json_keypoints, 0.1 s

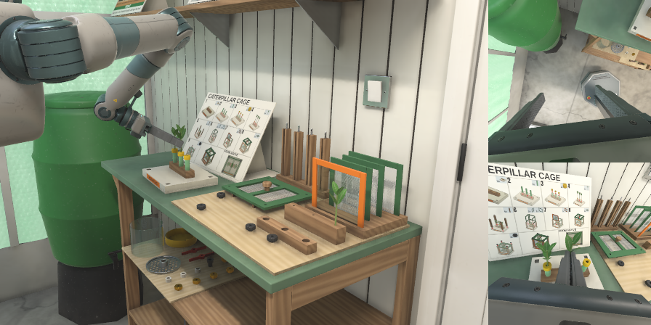R 624 -88 132, 62 -60 -51, -69 -72 0, 2. L 397 420 338, 0 0 -100, 0 -100 0, 128. Base. Camera -484 -1012 456, 83 50 -26, 52 -86 0
{"right": {"points": [548.6, -16.2, 193.0, 631.2, -79.7, 132.4, 615.9, -95.7, 132.4]}, "left": {"points": [397.3, 420.0, 458.3, 397.0, 345.9, 338.3, 397.0, 493.9, 338.3]}, "base": [0.0, 0.0, 0.000]}

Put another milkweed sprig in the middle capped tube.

{"right": {"points": [547.9, -16.8, 180.0, 629.7, -80.7, 119.0, 616.0, -95.2, 119.1]}, "left": {"points": [396.9, 419.9, 458.3, 396.7, 345.9, 338.3, 396.7, 493.9, 338.4]}}
